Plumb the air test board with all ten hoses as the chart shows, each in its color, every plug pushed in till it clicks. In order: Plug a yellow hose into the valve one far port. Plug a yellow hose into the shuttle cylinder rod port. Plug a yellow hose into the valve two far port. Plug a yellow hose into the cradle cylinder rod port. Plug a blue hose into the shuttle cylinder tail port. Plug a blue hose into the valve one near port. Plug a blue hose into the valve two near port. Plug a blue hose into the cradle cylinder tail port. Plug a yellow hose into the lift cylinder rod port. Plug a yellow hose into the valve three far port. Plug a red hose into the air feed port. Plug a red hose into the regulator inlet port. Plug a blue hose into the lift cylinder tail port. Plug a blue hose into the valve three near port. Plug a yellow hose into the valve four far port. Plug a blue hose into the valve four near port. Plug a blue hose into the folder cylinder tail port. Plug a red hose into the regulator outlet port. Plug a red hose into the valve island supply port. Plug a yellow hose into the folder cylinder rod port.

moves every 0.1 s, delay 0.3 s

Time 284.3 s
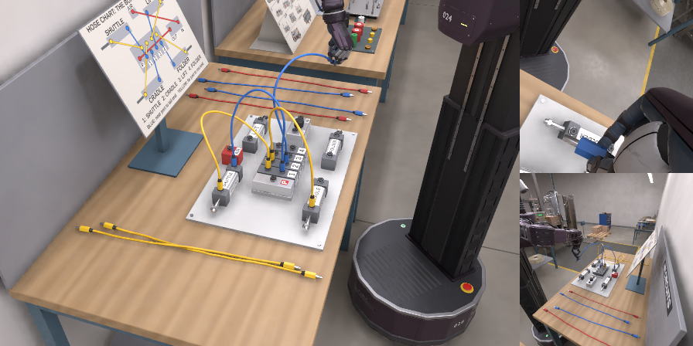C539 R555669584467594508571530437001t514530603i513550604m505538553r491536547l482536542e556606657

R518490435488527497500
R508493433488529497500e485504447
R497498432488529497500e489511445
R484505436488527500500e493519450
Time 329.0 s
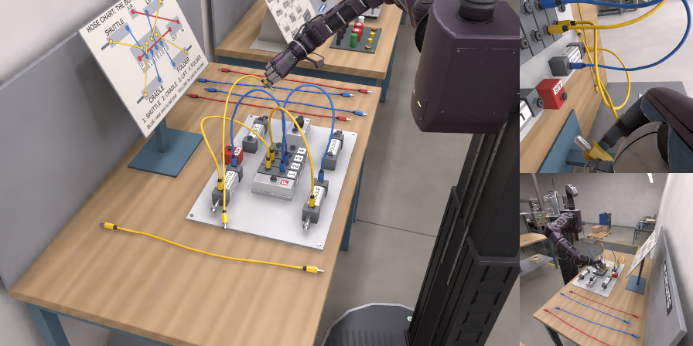C539 R504699594431571513469487406003t514527604i513547606m505538552r492537547l481535543e582624595

R495516499
Rt503526489i505475486
Rt502517494i503482492l501500499
Rt502515495i503485494
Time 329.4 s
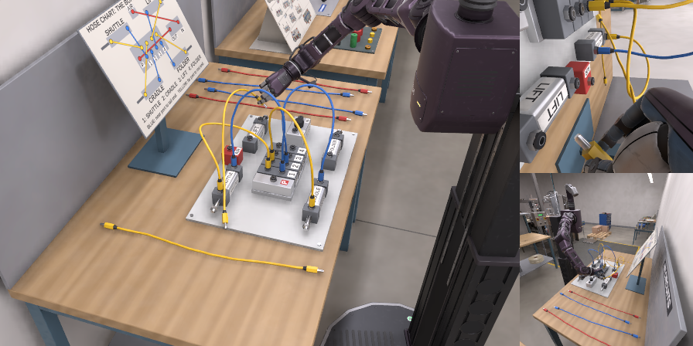C539 R500713597427568513470486406003t515527604i513547606m505538552r492537547l481535543e573635589

hold
hold
hold
R500499499
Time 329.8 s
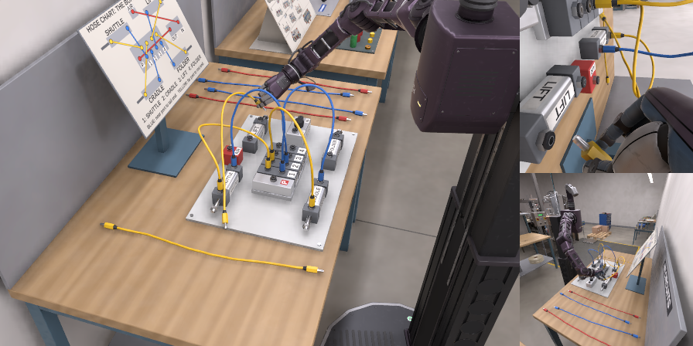C539 R499713597428568514469486406004t515526604i516547606m505538552r492537547l482535542e573636589

Rt504516495i499484493l500500501
hold
hold
Rt504516495i503485494
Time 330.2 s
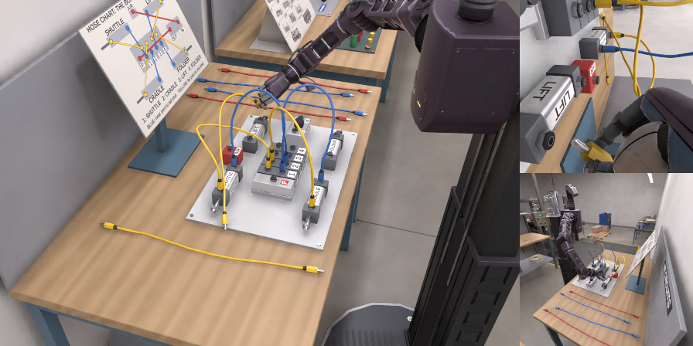C539 R499713597428568514469486406003t514526604i517547606m505538552r492537547l482535542e573636589

hold
hold
hold
hold
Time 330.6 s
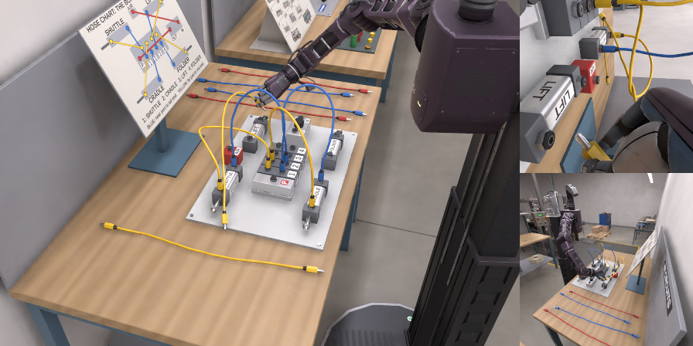C539 R499713597428568514469486406004t517526605i514547606m505538552r492537547l482535543e573636589

R500499499t501516495
hold
hold
hold
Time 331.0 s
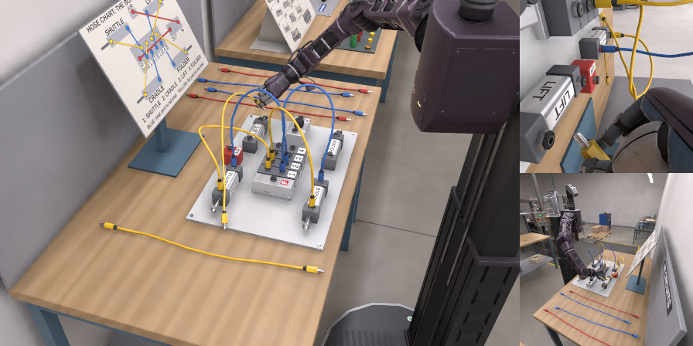C539 R499713597428568514469486406004t517526605i515547606m505538552r492537547l482535543e573636589

hold
R497505498503500506500
R494511498507500511500
R493514498509501514500
